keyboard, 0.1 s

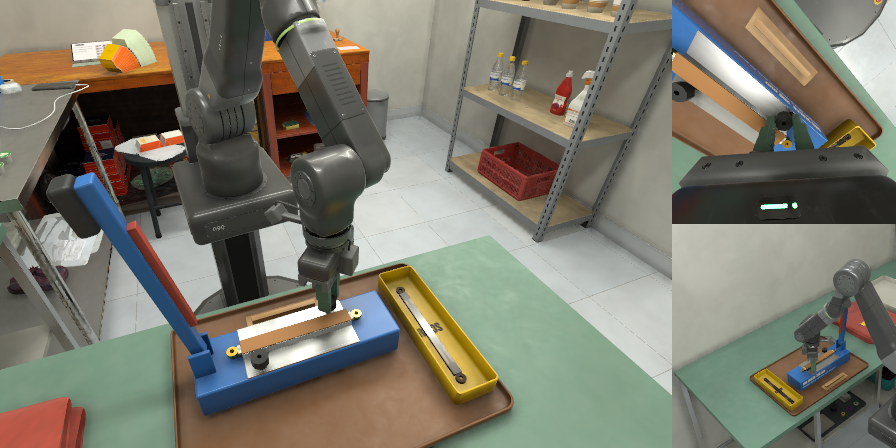R -16 477 440, 0 100 0, 36 0 93, 23. Base. Camera 573, 0 59 80, 100 1 0

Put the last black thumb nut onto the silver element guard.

> e12 x5
